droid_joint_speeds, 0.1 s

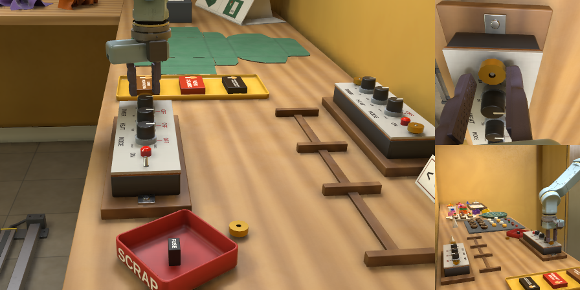R joints -20 32 -7 95 -12 62 69, 574 142 89, 1 1 -100, 97 26 1, 31. Torso joints 431. Camera 571 -777 398, 12 90 -42, 99 -12 3

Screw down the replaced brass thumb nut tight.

[0.32, -0.04, 0.55, 0.06, -0.37, -0.06, -1.84, 0.57, 0.000]
